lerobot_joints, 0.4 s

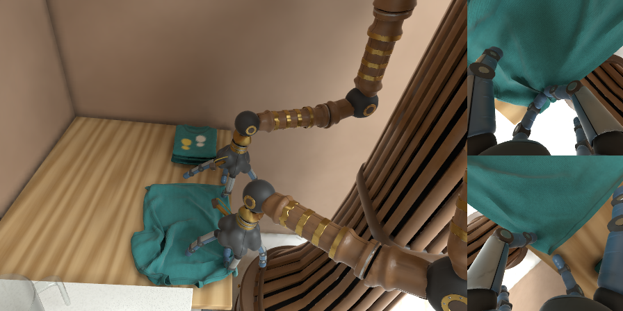R joints -28 -15 6 103 2 -78 105, 440 -100 23, 16 7 -98, 14 -99 -5, 54, tips 0 -37 179, 146 0 157, 0 37 179, -146 0 158. L joints -61 -28 26 108 5 -74 135, 392 184 14, 18 2 -98, 13 -99 0, 0, tips 0 11 174, 115 0 177, 0 -8 173, -115 0 177. Torso joints 624. Camera 410 694 827, 1 -77 -63, -99 -11 12
{"right_j1.pos": -28.4, "right_j2.pos": -15.0, "right_j3.pos": 5.6, "right_j4.pos": 102.7, "right_j5.pos": 1.8, "right_j6.pos": -77.6, "right_j7.pos": 105.4, "right_grip.pos": 28, "right_thumb_x.pos": 0.0, "right_thumb_y.pos": -36.5, "right_thumb_z.pos": 178.7, "right_index_x.pos": 145.9, "right_index_y.pos": 0.1, "right_index_z.pos": 157.3, "right_middle_x.pos": 0.4, "right_middle_y.pos": 36.9, "right_middle_z.pos": 178.6, "right_ring_x.pos": -145.7, "right_ring_y.pos": 0.0, "right_ring_z.pos": 157.9, "left_j1.pos": -61.3, "left_j2.pos": -28.4, "left_j3.pos": 26.2, "left_j4.pos": 107.7, "left_j5.pos": 4.7, "left_j6.pos": -74.5, "left_j7.pos": 135.2, "left_grip.pos": 0, "left_thumb_x.pos": 0.0, "left_thumb_y.pos": 11.4, "left_thumb_z.pos": 173.9, "left_index_x.pos": 115.1, "left_index_y.pos": -0.1, "left_index_z.pos": 177.0, "left_middle_x.pos": 0.1, "left_middle_y.pos": -8.5, "left_middle_z.pos": 172.7, "left_ring_x.pos": -115.3, "left_ring_y.pos": 0.1, "left_ring_z.pos": 177.1, "t1.pos": 624.0}

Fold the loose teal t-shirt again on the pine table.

{"right_j1.pos": -28.4, "right_j2.pos": -15.0, "right_j3.pos": 5.7, "right_j4.pos": 102.3, "right_j5.pos": 1.9, "right_j6.pos": -77.1, "right_j7.pos": 105.3, "right_grip.pos": 28, "right_thumb_x.pos": 0.0, "right_thumb_y.pos": -36.4, "right_thumb_z.pos": 178.4, "right_index_x.pos": 145.6, "right_index_y.pos": 0.1, "right_index_z.pos": 157.5, "right_middle_x.pos": 0.4, "right_middle_y.pos": 37.0, "right_middle_z.pos": 178.5, "right_ring_x.pos": -146.1, "right_ring_y.pos": 0.0, "right_ring_z.pos": 157.7, "left_j1.pos": -61.3, "left_j2.pos": -28.4, "left_j3.pos": 26.2, "left_j4.pos": 107.5, "left_j5.pos": 4.6, "left_j6.pos": -74.4, "left_j7.pos": 135.2, "left_grip.pos": 0, "left_thumb_x.pos": 0.0, "left_thumb_y.pos": 8.2, "left_thumb_z.pos": 172.3, "left_index_x.pos": 115.3, "left_index_y.pos": -0.1, "left_index_z.pos": 176.9, "left_middle_x.pos": 0.1, "left_middle_y.pos": -1.5, "left_middle_z.pos": 168.5, "left_ring_x.pos": -115.9, "left_ring_y.pos": 0.1, "left_ring_z.pos": 177.2, "t1.pos": 623.8}
